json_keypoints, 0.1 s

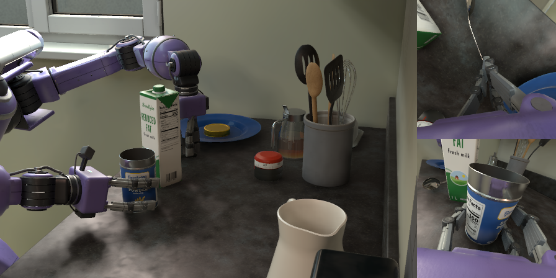R 588 -247 1019, 68 68 -26, 71 -71 0, 78. L 654 60 998, 1 0 -100, -54 84 -1, 1. Camera 893 -1388 1563, -12 93 -34, 99 12 -1
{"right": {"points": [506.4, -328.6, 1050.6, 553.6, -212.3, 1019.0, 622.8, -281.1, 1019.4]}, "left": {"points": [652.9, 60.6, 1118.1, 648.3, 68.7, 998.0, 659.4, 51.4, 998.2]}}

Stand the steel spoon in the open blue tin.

{"right": {"points": [508.0, -328.5, 1050.0, 558.6, -215.4, 1018.4, 621.0, -277.6, 1018.6]}, "left": {"points": [655.1, 60.7, 1113.1, 649.8, 69.1, 993.1, 660.5, 52.2, 993.1]}}
